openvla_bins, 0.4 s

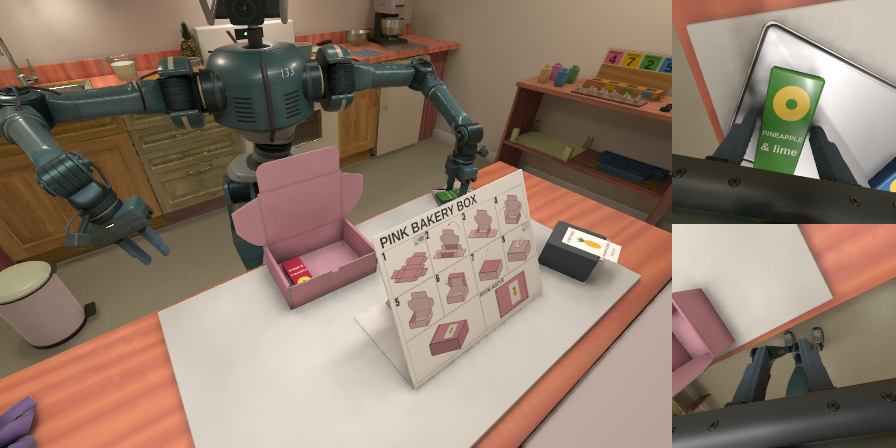R -379 62 674, 36 68 64, -90 43 4, 34. L 400 -102 1087, 2 79 62, 23 60 -77, 61. Base. Camera 1426, -1 -79 -61

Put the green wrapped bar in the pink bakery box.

128 128 128 128 128 128 78 128 128 128 128 128 128 124 128 128 128
